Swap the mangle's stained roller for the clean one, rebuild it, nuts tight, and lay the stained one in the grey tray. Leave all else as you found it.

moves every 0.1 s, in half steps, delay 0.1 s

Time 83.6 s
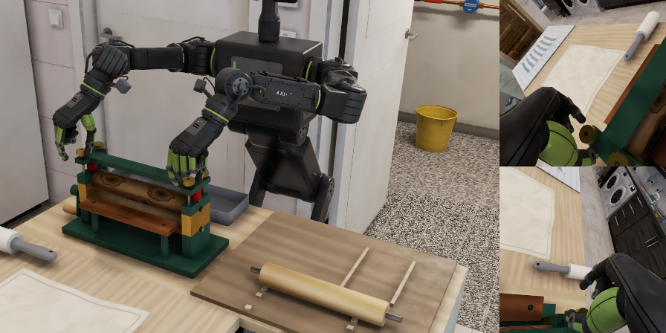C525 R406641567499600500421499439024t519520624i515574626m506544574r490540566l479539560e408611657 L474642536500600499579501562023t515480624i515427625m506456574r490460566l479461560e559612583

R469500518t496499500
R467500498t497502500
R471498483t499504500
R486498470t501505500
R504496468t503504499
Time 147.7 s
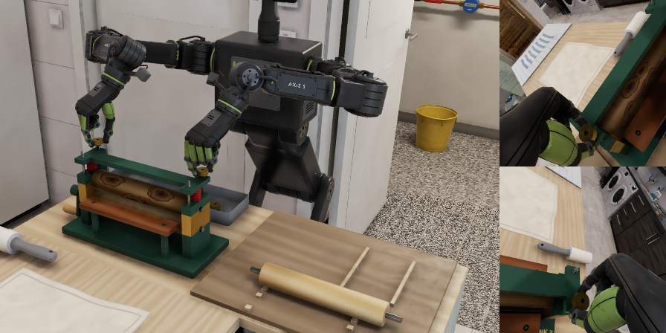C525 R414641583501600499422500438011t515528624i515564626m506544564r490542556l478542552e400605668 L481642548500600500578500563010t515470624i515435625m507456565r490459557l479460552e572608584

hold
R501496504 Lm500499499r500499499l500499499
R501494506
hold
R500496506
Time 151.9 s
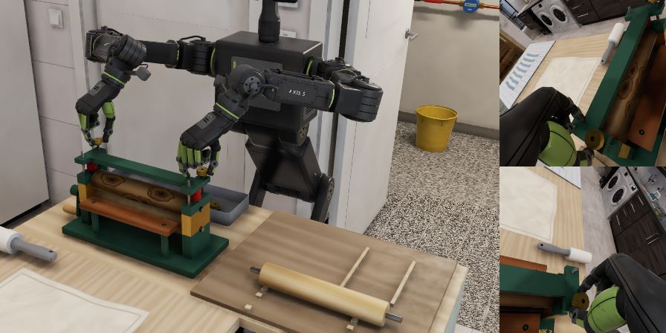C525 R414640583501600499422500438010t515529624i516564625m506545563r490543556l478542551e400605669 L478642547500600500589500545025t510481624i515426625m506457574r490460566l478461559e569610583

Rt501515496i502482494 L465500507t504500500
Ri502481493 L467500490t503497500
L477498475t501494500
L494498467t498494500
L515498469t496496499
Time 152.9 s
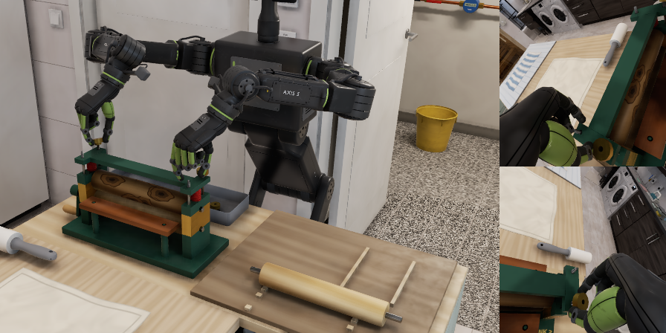C525 R414640583501600499422500438010t515529624i515563625m507545563r490543556l478542551e400605669 L478642543500600500589500545020t510476624i515426625m506457574r490460566l478461559e568610583

L512498532t504505501
R501498504 Lt503501500
L501498504t502498500
Lt501497500
Lt501494500i500505500
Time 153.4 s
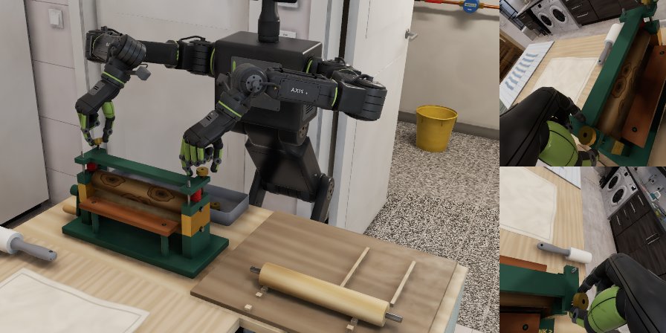C525 R414640583501600499422500438010t515529624i515564625m507545563r490543556l478542551e400605669 L480642549500600500589500545025t515482624i515426625m506457574r490460566l478461559e571610583

L505498503
L507500504t500495500i500505500
L505500505500498500500t500496500i500506500
L501498504500494500500t500496500
L501496504500492500500t500496500i500506500
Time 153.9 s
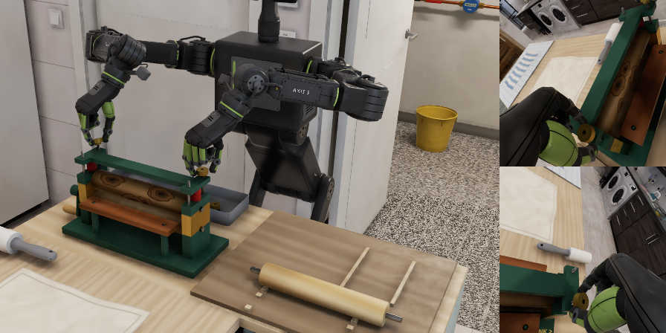C525 R414640583501600499422500438010t515529624i515564625m507545563r490543556l478542551e400605669 L481642549500600500589500546015t515475624i515432626m506457574r490460566l478461559e572610584

L501496504500488500500t500496500i500500499
L501496504500486500500t500495500
L500494502500486500500t500499500i500504499
L501494504500490500500t500494498i501511498m500500499r500500499
L501494504500492500500t501488496i502518496m500500497r500500497l500500497
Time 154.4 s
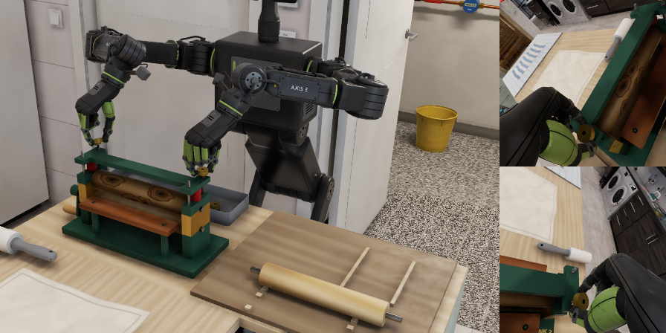C525 R414640583501600499422500438010t515529624i515564625m507545563r490543556l478542551e400605669 L480642549500600500583500556012t515472625i515433625m506456574r490460566l478461559e572609584

L503496503500492500500t502483494i503520494l501500497
L503496503500494498500m500500497r500500497
L503496503500494498500t501484495m500500497r500500497l501499498
L501496504500494500500m500500497l500499498
L501492504m500500497r500500497l500500498
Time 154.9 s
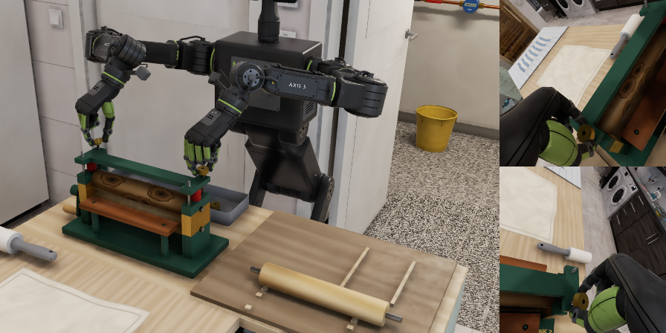C525 R414640583501600499422500438010t515529624i515563625m507545563r490543556l478542551e400605669 L480642549500600500579500561009t515470624i516435626m506456570r490460561l479460555e572608584

L501490504498496500500t502485496m500500497r500500497l500500498
hold
Lt503487497i502516495m500500497r500499498l500499498
L502496501t503489497i501514496m500500497l500499498
Lt503490498i501512497r499499498
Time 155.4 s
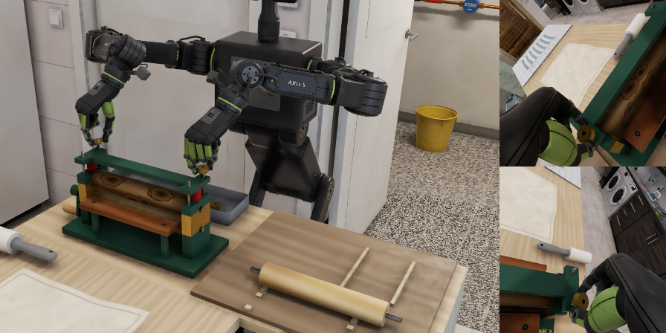C525 R414640583501600499422500438010t515529624i515564625m507545563r490543556l478542551e400605669 L480641549500600500578500563010t514471624i516435626m506456565r491460558l479459553e572608584

R501494504 L503492503t502494499i501509498m500499498r499499499l500499499
R501476504 L501474504t501492498i501511497
R502456508 L502456508i501511497r500498499
R503450520500498500500t502513496i502484495e502474508 L507452519t500493498i501509498
R504458534t503508498i502490497l500500499 L510460533500498500500
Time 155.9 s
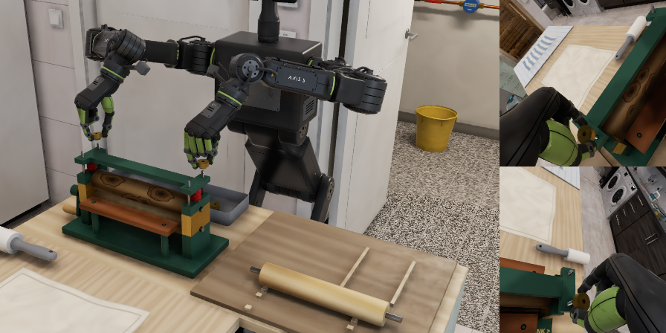C525 R414634584501600499422500438010t513529624i515563625m507545563r490543556l478542551e401602670 L481635550500600500578500563011t516472624i515435626m506455563r490458556l478458551e571605585

R503474553500496500500t502506499i501491498 L516474549500496500500
R505490569500496500500t502507498i501492498 L518490565502496500500t501491498e527484508
R505504577500496500500t501509498i501491498l501500501 L521502575500496500500i501510497e529490507
R505512579500496500500t501511497i501489497 L521512577500496500500t501489497i502512497e528498505
R504528575500496500500t501513497i502488496 L522528571500496500500t501487496i502513496
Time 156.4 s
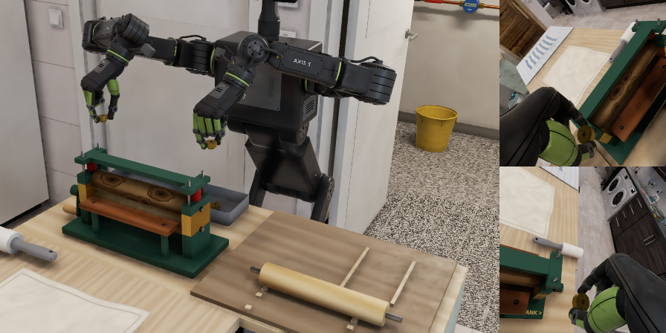C525 R415631601501600498424499435011t515528624i515563626m507545563r490543556l478542551e394603683 L485631565500600499576501565011t515472624i515435626m506455563r490457556l478458551e579601586

R504544567502496500500t501514496i502486495 L520544563501496498500t502485496i503515496
R504560557502496500500t502516496i503484495 L518562555501496498500t502484495i503516495
R504574550t502514496i502487496 L515574550t502486496i502515495
R505590552500498500500t501509498i501492498l500500499e484536551 L517590551502498500500t501491498i500509497
R504600559502496500500t501508498i501493498 L518598557502496500500t501493499i500508498
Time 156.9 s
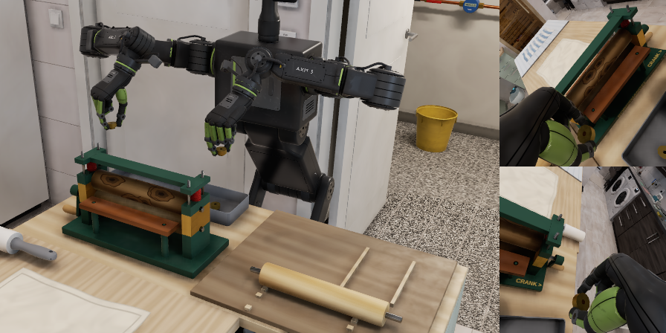C525 R416647617501600499426500433011t515528624i516563625m507545563r490543556l478542551e388612698 L489647581500600500573500568011t515471624i515436626m506455563r490457556l478458551e583608586

R504596557l501500500 L518594555
R504584550500498500500i501492498m500500501r500500501l500500501 L514582548500498500500t501492498i501508498e499536494
R503572538500498500500 L511570536m500500501e493534496
R502562526 L509562527500498500500e495534495
R502560518 L506562517e495536495
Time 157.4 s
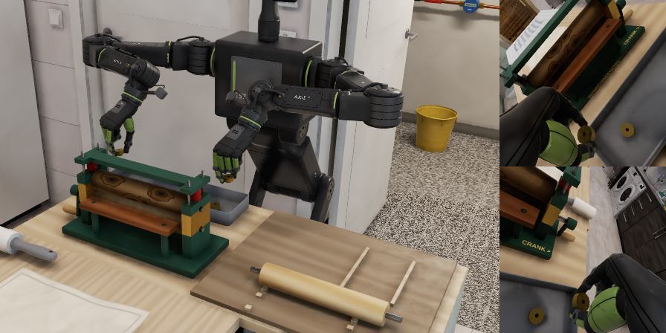C525 R416671630501600499428500431011t515528624i515563626m507545563r490543557l478542551e387621709 L493671593501600500572500570011t515472624i515436626m506455563r490457556l478458551e582618584

R503562512l501500500 L504562509e495534497
R501560506e500520500 L503560505e498534499
R503556503e501520496 L503556503e498534499
R502540501i501490497 L500538502499500502500t501491498i501509498
R502530501i501491497 L502530501t501492498i501508498
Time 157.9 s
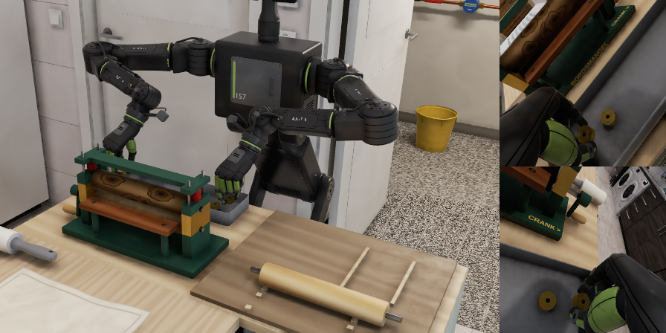C525 R417687632501600499428500431011t515528624i515563626m507545563r490543557l478542552e387626709 L493687595501600500571500570011t515472624i515435626m506455563r490457556l478458551e581627584

R502520500 L502522500
R502516500i501492498 L502516500r500500501
R502510501 L502510501
R503504503500498500500t501509498i501492498
Rt502511497i502490497r500500499 Lt501491498i501509498
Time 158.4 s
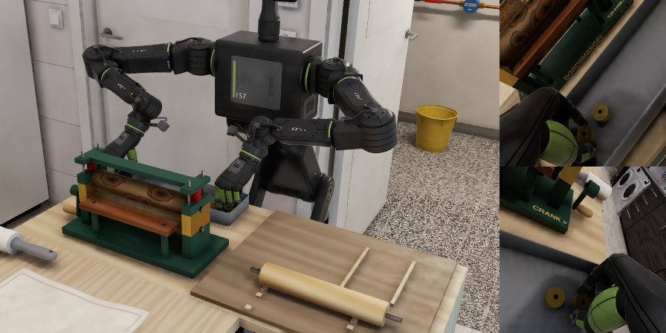C525 R417692632501600499428500431011t515528624i515563625m507545563r490543557l478542552e387628709 L493692595500600499571501570011t515472624i515435626m506455563r490457557l478458551e581630584

Rt502513497i502488497 Lt501489497i501511497r500500499
Rt501510498i501490498 Lt501491498i501509498
Rt500503499i500497499 L500500502t500497499i500503499r500500499
R500502502t500499500i500501500r500500501 L500498502t500501500i500499500r500500501
Rt500497500i500504500 Lt500504500i500496500
